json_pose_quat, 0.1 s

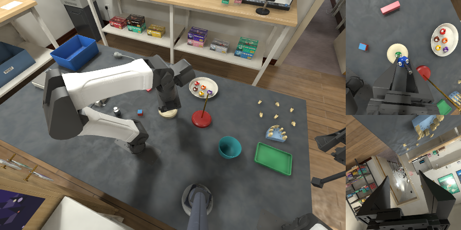R 358 -304 125, 87 19 -45, -8 96 25, 75. L 282 286 131, 35 15 -92, 66 -74 13, 27. Camera -98 36 634, 49 28 -83, 50 -86 0
{"right": {"position": [0.358, -0.304, 0.125], "rotation": [0.509, 0.033, 0.850, 0.130], "gripper": 0.075}, "left": {"position": [0.282, 0.286, 0.131], "rotation": [0.006, -0.912, -0.362, -0.196], "gripper": 0.027}}

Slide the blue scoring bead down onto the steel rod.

{"left": {"position": [0.282, 0.286, 0.098], "gripper": 0.026}}
